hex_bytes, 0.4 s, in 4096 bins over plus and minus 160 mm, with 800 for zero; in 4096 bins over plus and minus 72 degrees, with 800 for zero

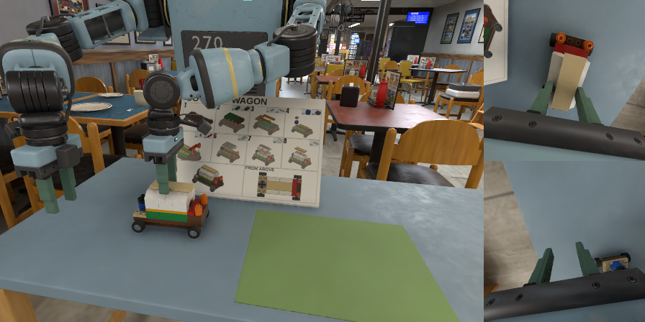R -345 288 491, -1 100 0, 13 1 99, 40. L -160 293 583, -1 100 -1, -12 -1 -99, 40. Base. Camera 401, 1 37 93, 100 -2 0

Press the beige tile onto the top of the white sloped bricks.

800800800800800800A3880080278D800800800A38800800800
